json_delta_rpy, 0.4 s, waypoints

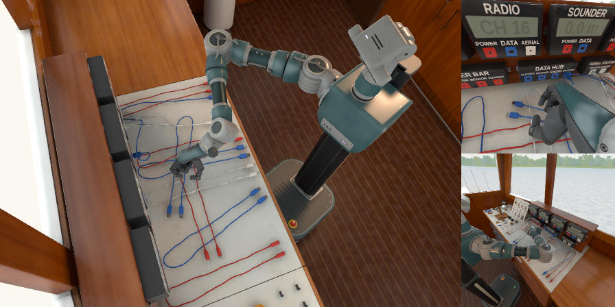R 568 -210 926, 40 38 -84, 66 -75 -2, 11, tips 17 29 106, 18 66 108, 7 44 74, -10 40 66, -22 39 59. Base. Camera 810 165 1985, -36 -30 -89, -75 65 8

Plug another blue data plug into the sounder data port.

{"arm": {"position": {"x": 6.1, "y": 18.8, "z": 8.4}, "rotation": {"roll": -3.6, "pitch": -1.2, "yaw": 4.6}, "thumb": {"thumb_x": -0.1, "thumb_y": -0.9, "thumb_z": 0.0}, "index": {"index_x": 0.1, "index_y": 0.2, "index_z": 0.0}, "middle": {"middle_x": 0.0, "middle_y": 0.4, "middle_z": -0.1}, "ring": {"ring_x": 0.0, "ring_y": 0.0, "ring_z": 0.1}, "little": {"little_x": 0.2, "little_y": 0.3, "little_z": -0.4}}, "base": {"forward": 0.0, "left": 0.1, "turn_left": 0.0}}
